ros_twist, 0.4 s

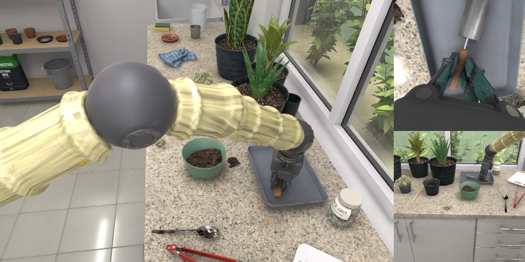R 727 -818 895, 20 4 -98, 14 -99 -1, 19. Camera 75 -835 1603, 69 32 -65, 42 -91 0

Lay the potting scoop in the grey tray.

twist: {linear: {x: 0.002, y: 0.007, z: -0.014}, angular: {x: -0.01, y: 0.00, z: 0.00}}
gripper: {position: 0.000}
